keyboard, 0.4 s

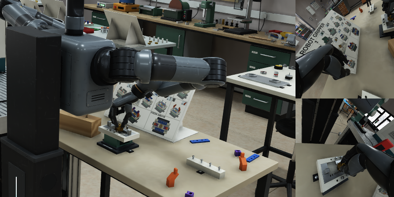R -61 637 1701, -3 100 -1, -100 -3 -1, 8, tips 17 34 124, 24 58 125, 6 58 124, -14 43 56. L -168 578 2023, 0 100 0, -100 0 7, 19, tips 17 -29 123, 25 -64 125, 6 -64 125, -13 -41 67. Base. Camera 734, 2 29 96, 100 -8 0

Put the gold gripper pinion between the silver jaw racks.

R> s1 e3 x8
